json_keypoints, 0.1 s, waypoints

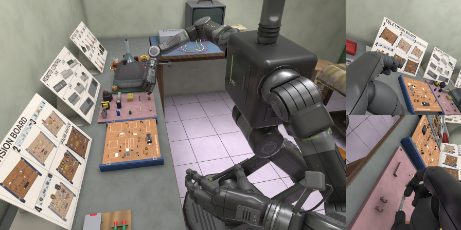R 402 -425 46, 39 1 -92, 0 100 1, 16, tips 18 25 106, 18 68 108, 7 44 68, -10 41 61, -22 40 55. L 275 350 282, 9 -96 -27, -99 -8 -7, 96, tips 15 12 123, 21 -106 124, 4 -106 125, -13 -107 122, -28 -104 102. Base. Camera 414 658 685, -11 -79 -60, -99 15 -1
{"right": {"points": [355.2, -426.2, 156.9, 402.0, -443.3, 46.4, 402.1, -407.7, 46.6], "thumb": [17.6, 25.3, 106.4], "index": [17.7, 67.7, 107.6], "middle": [6.6, 44.0, 68.2], "ring": [-9.8, 41.2, 60.9], "little": [-21.6, 40.4, 55.1]}, "left": {"points": [263.7, 465.5, 313.8, 217.2, 345.9, 277.6, 332.6, 354.8, 285.9], "thumb": [15.0, 12.0, 123.1], "index": [21.1, -105.7, 124.2], "middle": [4.0, -106.2, 125.3], "ring": [-12.6, -106.9, 121.5], "little": [-28.1, -104.4, 102.2]}, "base": [0.0, 0.0, 0.000]}

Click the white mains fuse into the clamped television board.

{"right": {"points": [352.3, -429.1, 124.8, 398.9, -445.3, 14.3, 399.6, -413.1, 14.5], "thumb": [17.6, 27.1, 105.5], "index": [18.2, 64.7, 106.5], "middle": [6.6, 44.0, 69.1], "ring": [-9.9, 40.4, 61.4], "little": [-21.3, 40.4, 54.9]}, "left": {"points": [264.5, 465.4, 313.1, 218.0, 345.8, 277.1, 333.4, 354.8, 285.2], "thumb": [15.0, 11.9, 123.1], "index": [21.1, -105.6, 124.2]}, "base": [0.4, 0.2, -0.001]}
